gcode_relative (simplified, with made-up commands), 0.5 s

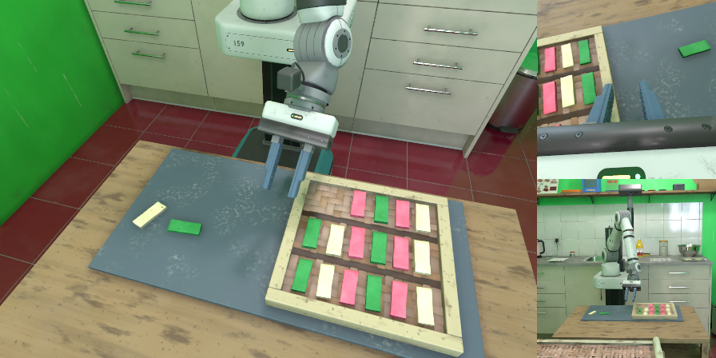R 625 211 856, 70 -8 -71, -11 -99 0, 33. Camera 955 308 1242, -64 -23 -73, -31 95 -2

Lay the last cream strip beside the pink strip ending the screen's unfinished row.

G91 G1 X37.3 Y-110.2 Z-6.1 A0.2 B0.7 C-7.8 S33.3
